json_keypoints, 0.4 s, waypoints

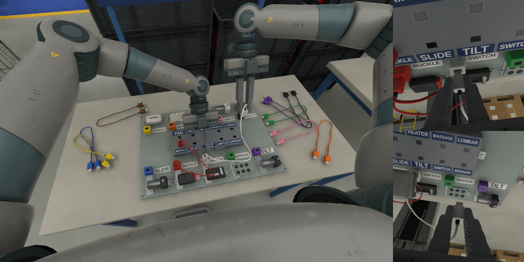R 453 -248 212, -52 1 -85, 0 -100 -1, 19. L 377 -95 63, -63 0 -77, 0 -100 -1, 19. Base. Head -11 57. Camera 125 -15 641, 53 -10 -84, -19 -98 0
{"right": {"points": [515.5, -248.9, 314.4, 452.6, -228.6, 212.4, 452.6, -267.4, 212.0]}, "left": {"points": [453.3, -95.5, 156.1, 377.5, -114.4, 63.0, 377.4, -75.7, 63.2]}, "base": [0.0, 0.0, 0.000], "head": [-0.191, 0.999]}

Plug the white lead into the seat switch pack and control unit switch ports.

{"right": {"points": [515.4, -249.0, 314.5, 452.5, -238.1, 212.4, 452.5, -258.1, 212.2]}, "left": {"points": [453.2, -95.4, 149.7, 377.4, -104.9, 56.6, 377.4, -84.9, 56.7]}, "base": [0.0, 0.1, 0.000]}
